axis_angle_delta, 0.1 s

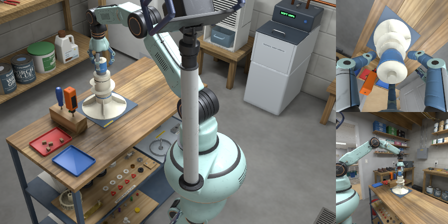R 567 -253 1042, 0 0 -100, -98 17 0, 79, tips 0 -48 146, 41 24 146, -41 24 146. Base. Camera -331 1098 2045, 29 -72 -63, -92 -40 3

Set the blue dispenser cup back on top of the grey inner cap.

position: 0.0 0.0 0.4; gripper: 8.1; thumb: 0.0 -0.1 0.0; index: 0.0 0.0 0.0; middle: -0.1 0.1 0.0
base: 0.0 0.0 0.0
